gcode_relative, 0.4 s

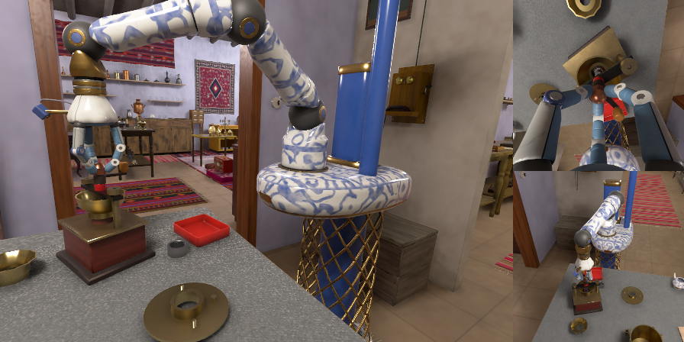R 625 -30 1009, -1 1 -100, -67 -74 0, 19, tips 0 -17 146, 15 10 146, -15 9 147. Base. Camera 641 644 1140, -52 -83 -22, -85 53 4

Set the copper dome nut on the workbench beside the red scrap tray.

G91 G1 X-0.6 Y0.3 Z-0.1 A0.3 B-0.8 C49.2 S4.1
M100 (thumb) 0.0 0.9 0.0
